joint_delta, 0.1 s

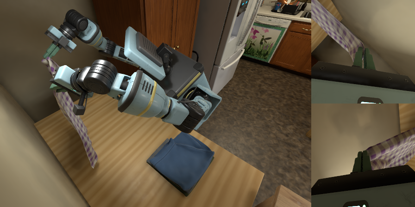R joints 153 23 -63 65 68 -86 125, 667 -166 1334, 84 17 -52, -53 -1 -85, 2. L joints 160 28 -87 57 -54 57 -81, 667 112 1336, 59 -72 -37, 53 -1 85, 7. Torso joints 318. Base. Camera 609 633 1644, -38 -61 -69, -84 55 -2

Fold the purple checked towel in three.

R494503500504497506502501 L496499501497500499496498 B500500500
